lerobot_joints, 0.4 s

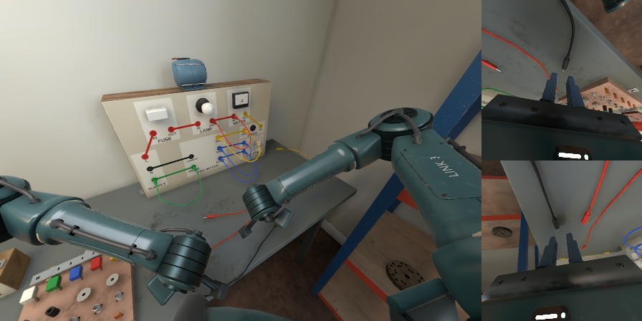R joints 99 33 -121 125 -119 95 -29, 402 -215 55, 35 -48 -81, 82 57 2, 19. L joints 86 17 -107 131 64 -103 156, 315 90 51, 36 28 -89, -65 76 -2, 19. Torso joints 330. Base. Head -14 35. Camera 115 -22 495, 79 -20 -57, -24 -97 0
{"right_j1.pos": 99.0, "right_j2.pos": 33.4, "right_j3.pos": -121.3, "right_j4.pos": 124.8, "right_j5.pos": -118.9, "right_j6.pos": 94.8, "right_j7.pos": -29.3, "right_grip.pos": 18, "left_j1.pos": 86.5, "left_j2.pos": 17.3, "left_j3.pos": -107.2, "left_j4.pos": 131.2, "left_j5.pos": 63.5, "left_j6.pos": -103.2, "left_j7.pos": 156.3, "left_grip.pos": 17, "t1.pos": 330.0, "forward.pos": 0.0, "left.pos": 0.0, "turn_left.pos": 0.0, "pan.pos": -14.0, "tilt.pos": 35.1}

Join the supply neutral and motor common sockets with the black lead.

{"right_j1.pos": 97.8, "right_j2.pos": 33.7, "right_j3.pos": -122.0, "right_j4.pos": 124.6, "right_j5.pos": -119.1, "right_j6.pos": 94.9, "right_j7.pos": -28.2, "right_grip.pos": 18, "left_j1.pos": 85.0, "left_j2.pos": 16.2, "left_j3.pos": -108.1, "left_j4.pos": 130.6, "left_j5.pos": 62.8, "left_j6.pos": -103.3, "left_j7.pos": 157.6, "left_grip.pos": 17, "t1.pos": 329.9, "forward.pos": 0.0, "left.pos": 0.0, "turn_left.pos": 0.0, "pan.pos": -14.1, "tilt.pos": 35.0}
